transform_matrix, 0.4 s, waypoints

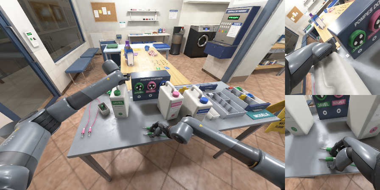R 450 -40 896, -9 63 -77, 97 -12 -22, 13, tips 16 25 123, 25 67 125, 6 44 75, -13 40 67. L 703 179 1059, 0 0 -100, -100 -7 0, 0, tips 58 -90 67, 27 -87 125, 6 -88 124, -16 -89 121. Base. Camera 136 4 1460, 77 3 -63, 4 -100 0
right matrix: 0.235 0.967 -0.095 0.450 0.765 -0.124 0.632 -0.040 0.600 -0.221 -0.769 0.896; gripper: 0.013; thumb: 0.016 0.025 0.123; index: 0.025 0.067 0.125; middle: 0.006 0.044 0.075; ring: -0.013 0.040 0.067
left matrix: 0.070 -0.998 0.001 0.703 -0.998 -0.070 -0.003 0.179 0.003 -0.001 -1.000 1.059; gripper: 0.000; thumb: 0.058 -0.090 0.067; index: 0.027 -0.087 0.125; middle: 0.006 -0.088 0.124; ring: -0.016 -0.089 0.121
base: 0.000 0.000 0.000

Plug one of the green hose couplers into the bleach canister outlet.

right matrix: 0.237 0.967 -0.092 0.449 0.764 -0.127 0.633 -0.037 0.601 -0.220 -0.769 0.885; gripper: 0.014; thumb: 0.017 0.025 0.123; index: 0.026 0.067 0.125
left thumb: 0.058 -0.090 0.068; ring: -0.016 -0.088 0.121
